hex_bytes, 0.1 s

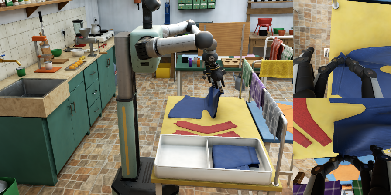R 468 669 1741, 30 95 -6, 16 1 99, 0, tips 0 -7 143, 23 78 145, 0 11 145, -23 77 145. L 492 747 2060, 25 97 -3, -15 1 -99, 0, tips 0 17 144, 23 -78 145, 0 0 145, -23 -87 141. Base. Camera 869, -1 37 93, 100 4 0

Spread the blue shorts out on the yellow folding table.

8648007B5800800800FFF8008008008008008008008008008008008007DD7F97F97F58217FFFFF800800800800800800800800800800800800800800800
